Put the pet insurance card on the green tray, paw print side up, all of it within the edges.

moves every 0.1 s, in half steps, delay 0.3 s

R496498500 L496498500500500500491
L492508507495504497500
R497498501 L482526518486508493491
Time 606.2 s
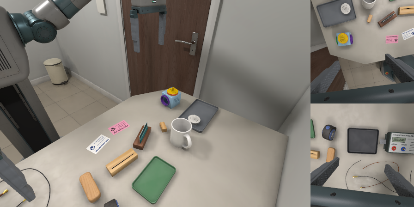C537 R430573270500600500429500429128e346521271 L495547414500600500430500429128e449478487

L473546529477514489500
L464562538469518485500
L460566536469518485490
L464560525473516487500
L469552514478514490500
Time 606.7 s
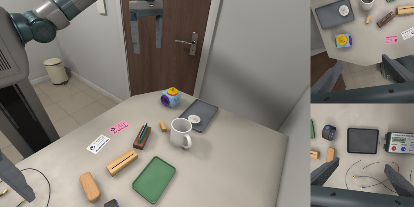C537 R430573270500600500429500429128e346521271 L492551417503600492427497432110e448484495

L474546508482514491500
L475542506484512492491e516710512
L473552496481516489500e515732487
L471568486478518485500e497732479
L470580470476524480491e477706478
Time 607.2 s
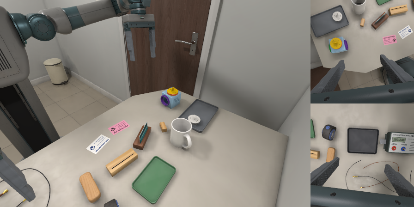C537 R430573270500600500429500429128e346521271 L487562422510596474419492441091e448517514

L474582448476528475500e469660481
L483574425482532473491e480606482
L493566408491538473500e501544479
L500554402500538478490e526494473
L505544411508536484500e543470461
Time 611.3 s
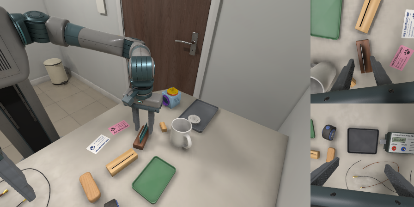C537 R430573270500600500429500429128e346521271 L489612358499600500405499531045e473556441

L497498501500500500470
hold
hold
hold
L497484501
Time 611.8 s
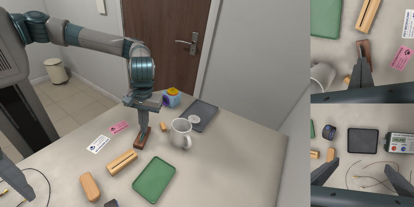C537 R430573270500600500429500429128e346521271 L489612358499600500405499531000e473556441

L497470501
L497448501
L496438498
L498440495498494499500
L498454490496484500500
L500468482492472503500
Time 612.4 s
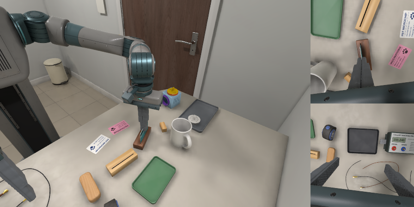C537 R430573270500600500429500429128e346521271 L489608359499600500405499531000e473555441

L501478476491462505500
L502484472488454506500
L501488470488450506500
L502490468488450506500
L502492468488450506500
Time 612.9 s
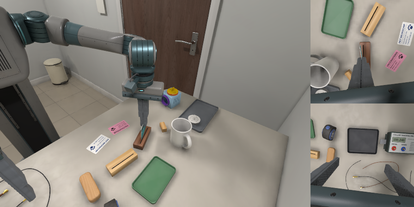C537 R430573270500600500429500429128e346521271 L490600356498600496401499516000e474552440

L504494469488450507500
L504494469486450506500
L504496469487450505500e498506495
L504496469487450505500
L505496467487450505500
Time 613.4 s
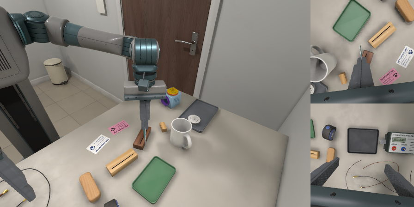C537 R430573270500600500429500429128e346521271 L491599350497599487402494482000e474554438

L505496467487452505500
L507498468487452505500
L506498469488450507500
L506500469488450507500
L506500469488450507500
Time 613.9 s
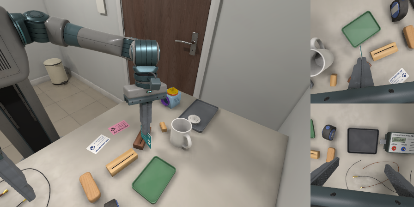C537 R430573270500600500429500429128e346521271 L492599343499597478413488451000e473555438

L506500469487450505500
L506500469487450505500
L505500467487450505500
L506500469488450506500
L506502469488450506500
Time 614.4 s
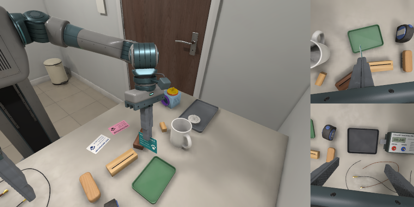C537 R430573270500600500429500429128e346521271 L494599337503595470435479427000e472558437

L508502470488450506500
L508504470487452505500
L508504470487452505500
L507504472487450505500
L507504472487450505500e493516477
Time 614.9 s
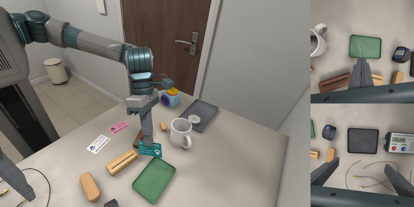C537 R430573270500600500429500429128e346521271 L495600331511593465464471411000e471562435

L507506472487450505500e493514477
L507506472487450505500
L508508475488450506500
L508508475488450506500
L508508475488450506500
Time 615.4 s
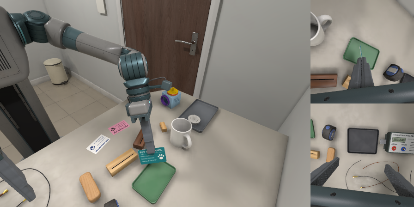C537 R430573270500600500429500429128e346521271 L497601325520590462497462408000e470565432

L505510476487450505500
L506510478487450505500
L506514478487450505500
L507514481487450505500
L507516481487450505500
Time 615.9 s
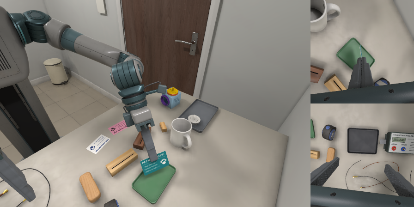C537 R430573270500600500429500429128e346521271 L499604320529588463529455415000e468569426

L505518485488452506500
L504520487488452506500e483520465
L503522490488458506500e485518471
L503522495489464504500
L499516497
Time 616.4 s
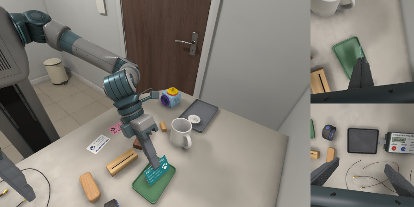C537 R430573270500600500429500429128e346521271 L501607317537587467557451434000e465574420

L500508500497488501500
hold
hold
hold
L496508500
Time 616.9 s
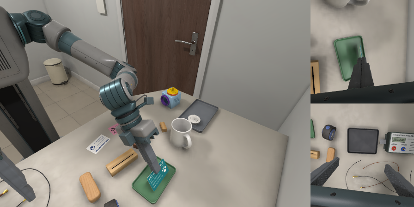C537 R430573270500600500429500429128e346521271 L502611316541586470569449449000e463577417

L496516500
L496522500500498500500
L497520501
L497512501
hold
hold
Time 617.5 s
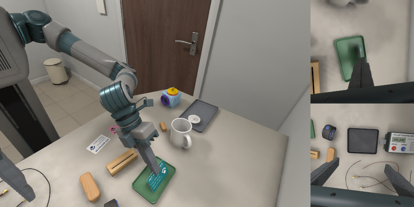C537 R430573270500600500429500429128e346521271 L501613316541586470570450449000e462578417

hold
L497498501500500500520
hold
hold
hold
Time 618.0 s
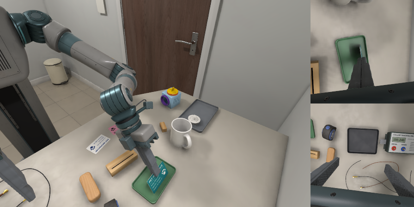C537 R430573270500600500429500429128e346521271 L501615316541586471570450450000e461579417

L497498501
L491506505
L484514510502500501500
L477522516
L474524517
L473522518
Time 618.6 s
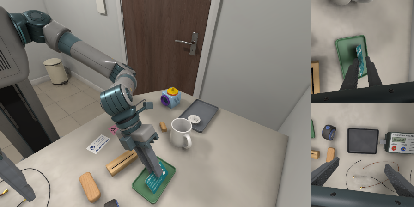C537 R430573270500600500429500429128e346521271 L501615316541586471570450450020e461579417

L475516519499500502500
L479500516504500506500
L482482514507500512500
L485452508512500517500e513460473
L488430507513500519500
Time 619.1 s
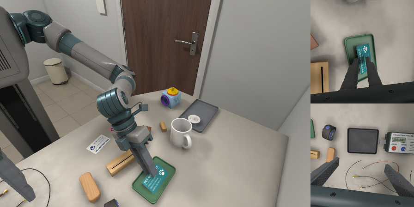C537 R430573270500600500429500429128e346521271 L497620319540587471570450449020e460583420

L491414505515500520500
L494408504515500520500
L495406502515502520500
L496410500514502518500
L497434501509500513500
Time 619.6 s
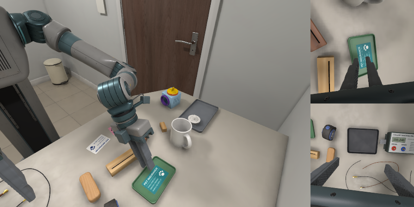C537 R430573270500600500429500429128e346521271 L494612321531592477575461446020e463576416

L496460500
hold
hold
hold
hold
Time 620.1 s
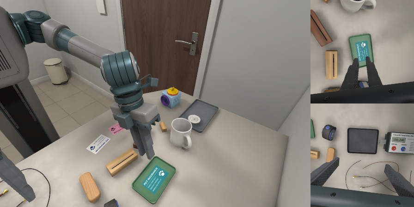C537 R430573270500600500429500429128e346521271 L494597321521597485578474443020e464566408

hold
hold
hold
hold
hold
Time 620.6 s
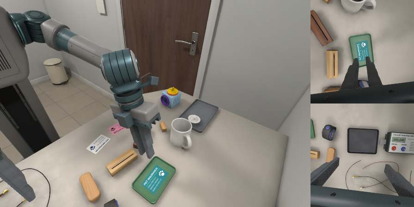C537 R430573270500600500429500429128e346521271 L494596321520597485578475443020e464565407

hold
hold
hold
hold
hold
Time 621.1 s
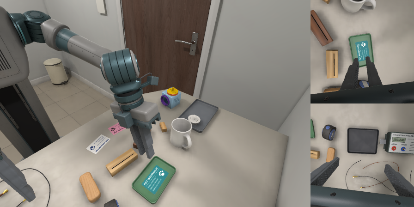C537 R430573270500600500429500429128e346521271 L494596321520597485578475443020e464565407

done
